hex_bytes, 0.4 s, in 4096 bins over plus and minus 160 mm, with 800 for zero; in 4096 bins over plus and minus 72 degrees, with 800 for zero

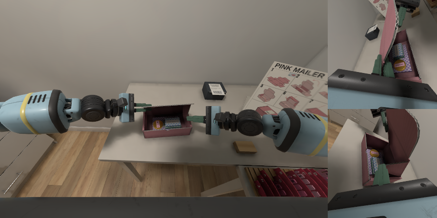R 117 392 296, -82 42 39, 0 -69 73, 0. L -69 360 334, 83 40 39, 1 69 -72, 7. Base. Head 0 48. Camera 516, 0 74 67, 100 0 0

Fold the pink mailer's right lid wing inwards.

7E27988197BF8027A2FFF7FE85A7FE8467F985CFF4800800800800800
